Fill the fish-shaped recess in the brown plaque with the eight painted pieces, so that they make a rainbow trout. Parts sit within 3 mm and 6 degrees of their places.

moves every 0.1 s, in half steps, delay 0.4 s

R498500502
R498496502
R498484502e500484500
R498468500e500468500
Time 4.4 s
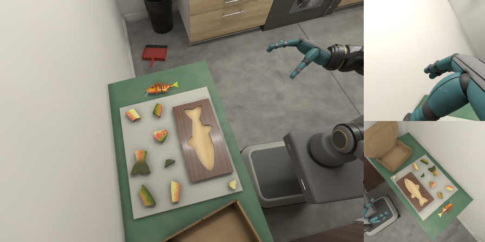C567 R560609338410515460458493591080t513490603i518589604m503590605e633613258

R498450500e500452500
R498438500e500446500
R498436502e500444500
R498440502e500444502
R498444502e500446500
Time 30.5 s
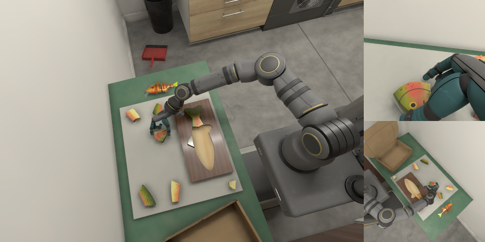C567 R462701321496578438400499505039t513504606i513575607m506536561e563635350

hold
Rt500506500i500495500
R500500500t500511500i500489500
Rt500512500i500489500
Rt500502500i500499500
Rt500506500i500495500m500500498
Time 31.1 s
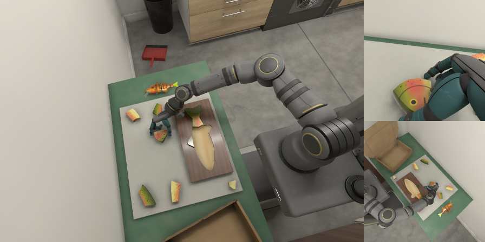C567 R462702321496578438400499506047t513498604i513580605m506536563e562636350

Rt501511500i501490500m500500497
Rt501513499i501487499
Rt500514499i501486499m500500497
R500488498t500514499m500500497
R502476496500504500500i501486499
R515462489500518500500t501514499m500500497
R532460481500534500500
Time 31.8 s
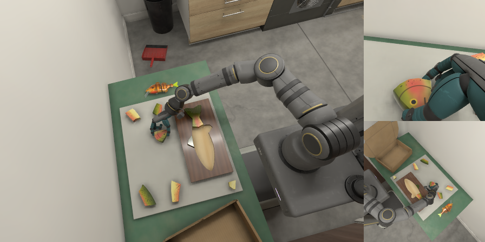C567 R462702321496578438400499506034t513508605i513571606m506536560e562636350

R551462468500552500500
R566470462500564500500m500500498
R572478456498572500500
R576484457498576500500
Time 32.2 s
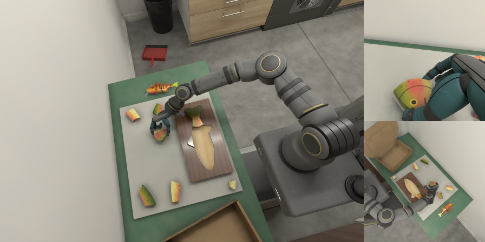C567 R463699320494578438400499509033t512508605i513571606m506536557e564633351

R574488456500578500500m500501498
R574492456500578500500
R574494456502578498500
R574498454502578498500
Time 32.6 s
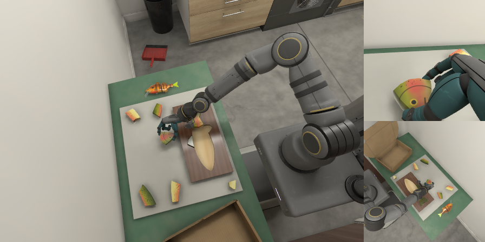C567 R472693315473578443409499542033t513508605i513571606m506537555e568608346

R574500454502580498500
R573502452500580498500e436518452
R571504450500578498500e429536460
R571506448500578498500e425550461
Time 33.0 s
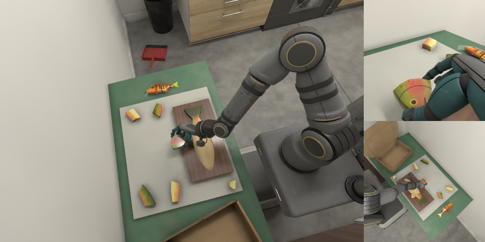C567 R484691308450577461438499578034t513508605i513571606m506537553e562592330

R569510446500578498500
R567512448500576498500
R561516451498570498500
R552518456498560498500
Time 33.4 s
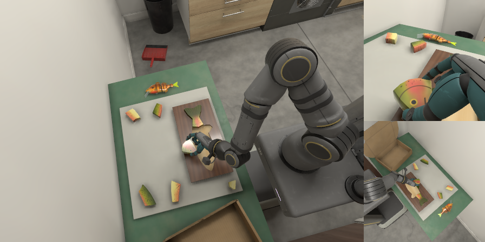C567 R497691302437577488480499598034t513508605i513571606m506538553e552592321

R537522467498546498500
R526524476498534498500
R513518487
hold
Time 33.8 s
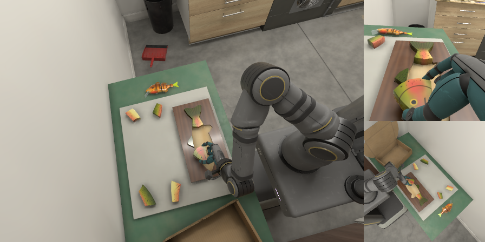C567 R508692295438577517525499597034t513508605i513571606m506538553e540601314

hold
hold
hold
R498502498
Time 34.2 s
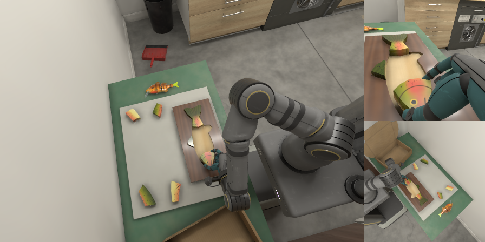C567 R514696291444578530546499589034t513508605i513571606m506538553e534608309

R498504498500498502500
R498508498
R500508500
R500510496
R501508494
R501508490
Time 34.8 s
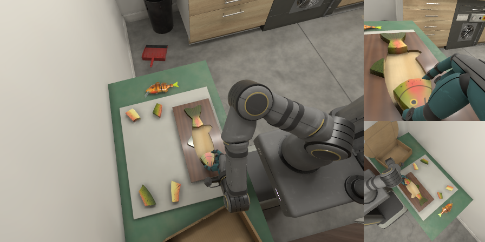C567 R514696290445578530547499588034t513508605i513571606m506538553e534609309

R503506488
hold
hold
hold
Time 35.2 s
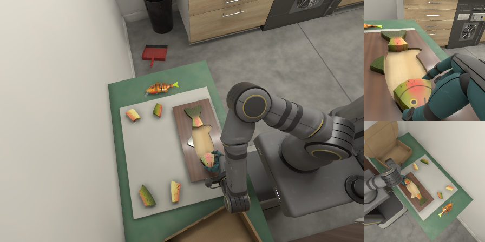C567 R514698290444577530546500589034t513508605i513571606m506538553e533610308

R500502500t500508500i500492500
Rt500501500i500499500
R498502500t500499500i500501500
Rt500498500i500501500
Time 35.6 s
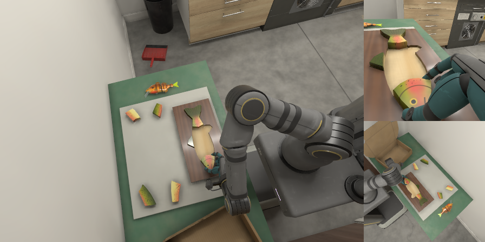C567 R515699288444577530546499589034t513508605i513571606m506538553e532611307

Rt500498500i500501500
R500494502t500497500i500502500
R495480506500498500500t499493500i500505500m500499503
R489464513500490500500i500505500m500499506
R471462538500474498500t500496500i500503500m500498506
R452468562498454496500t500499500m500500505
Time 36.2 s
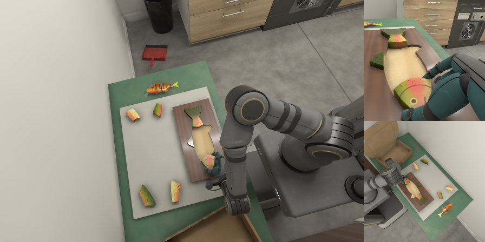C567 R515699288444577530546499589037t514506605i513574606m506538553e532611307

R434478587499438494500m500500504
R425482598499428492500m500501503
R421486603501422492500e599432563
R420490605501422492500e599444557
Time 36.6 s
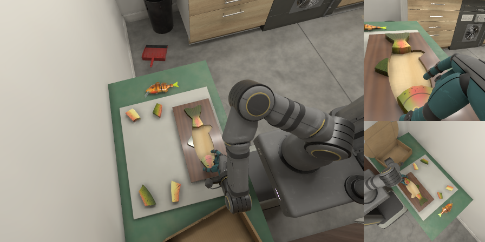C567 R513695290442577526541500591045t513500605i513578606m506536558e535606309

R418492605503420494500m500500501
R418494605503420494500
R416494605503420494500
R416496605505422492500
